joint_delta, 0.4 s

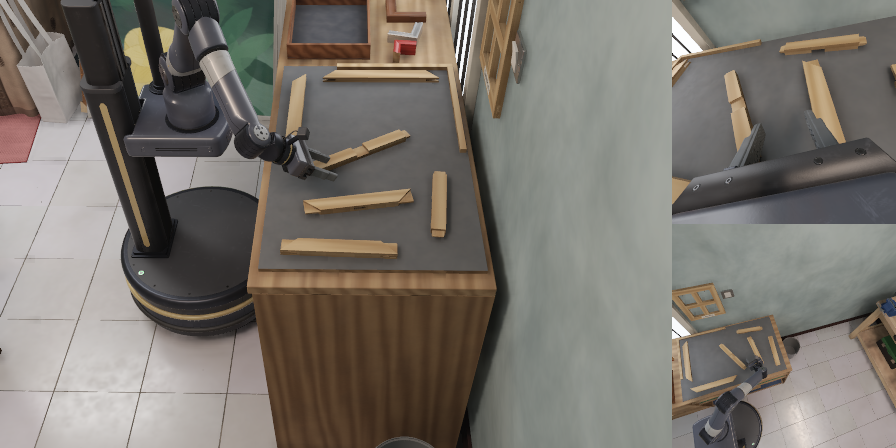R joints 59 43 79 63 62 70, 489 -372 93, 77 24 -59, 29 -96 0, 59. Torso joints 431. Base. Camera 550 -1663 1253, -2 69 -73, 100 2 -1

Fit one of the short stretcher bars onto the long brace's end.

R549530440489500540505 B500500500
